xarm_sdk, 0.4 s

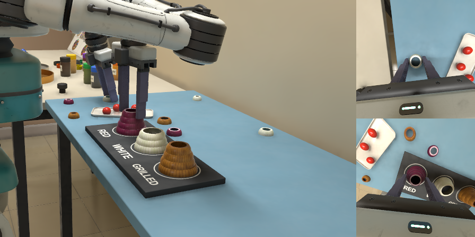R 368 -63 68, 0 0 -100, 8 -100 0, 64. L 480 275 16, 26 -2 -97, -9 -100 0, 48. Camera -146 -954 361, 57 77 -29, 81 -58 5
right.set_servo_cartesian([368.4, -63.2, 67.7, -179.9, -0.1, 4.9])
right.set_gripper_position(422)
left.set_servo_cartesian([479.7, 274.8, 15.8, 180.0, -14.9, -5.0])
left.set_gripper_position(317)

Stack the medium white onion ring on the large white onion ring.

right.set_servo_cartesian([367.2, -69.3, 88.4, -179.9, -0.1, 4.4])
left.set_servo_cartesian([477.8, 266.9, 44.4, 180.0, -15.0, -6.0])
left.set_gripper_position(310)
